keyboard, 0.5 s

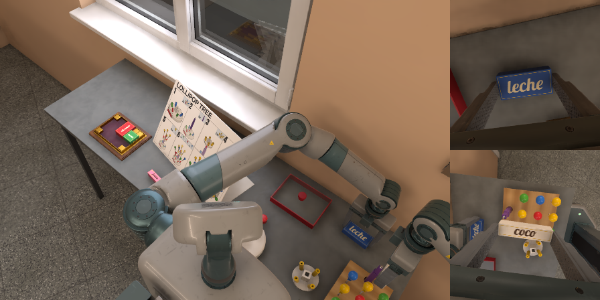R 430 930 334, 0 100 0, -68 0 -74, 94. L 470 1176 543, 0 100 0, 72 1 -69, 94. Base. Camera 1208, 1 80 61, 100 -1 0

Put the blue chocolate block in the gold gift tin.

R> x14 L> a51 r64 w44 x14
